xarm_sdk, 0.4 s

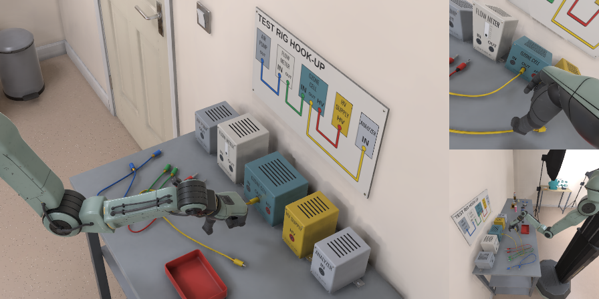R 587 -300 71, 1 14 -99, 100 -8 0, 46, tips 20 12 148, 20 101 150, 8 52 89, -13 48 79. Base. Camera -99 -1202 1366, 45 59 -67, 80 -60 1
arm.set_servo_cartesian([587.3, -300.4, 71.1, 180.0, -8.0, 85.5])
arm.set_gripper_position(339)
arm.move_thumb(20.5, 11.7, 147.7)
arm.move_index(19.9, 101.4, 149.6)
arm.move_middle(8.0, 52.2, 89.2)
arm.move_ring(-13.3, 48.3, 79.5)
base.move(0.0, 0.0, 0.0)

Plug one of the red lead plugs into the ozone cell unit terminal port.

arm.set_servo_cartesian([598.1, -238.8, 74.2, 179.9, -10.8, 58.6])
arm.set_gripper_position(346)
arm.move_thumb(20.2, 10.5, 148.4)
arm.move_index(20.1, 100.9, 150.0)
arm.move_middle(8.0, 52.7, 88.6)
arm.move_ring(-13.3, 48.6, 79.5)
base.move(-0.1, 0.0, 0.0)
